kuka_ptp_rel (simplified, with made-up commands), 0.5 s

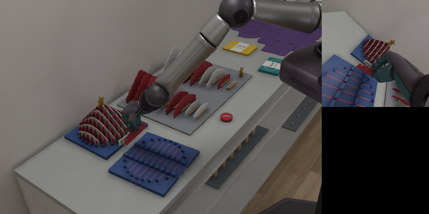R joints -68 77 1 57 113 -35 -84, 401 599 117, 11 -6 -99, 91 40 8, 0, tips 15 39 124, 24 53 126, 7 52 126, -10 41 61, -22 41 55. Torso joints 868. Base. Camera -657 1034 997, 73 -38 -57, -51 -86 -7

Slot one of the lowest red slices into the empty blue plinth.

PTP_REL {A1 -0.06, A2 3.56, A3 0.62, A4 -3.69, A5 -0.51, A6 -0.49, A7 0.14}
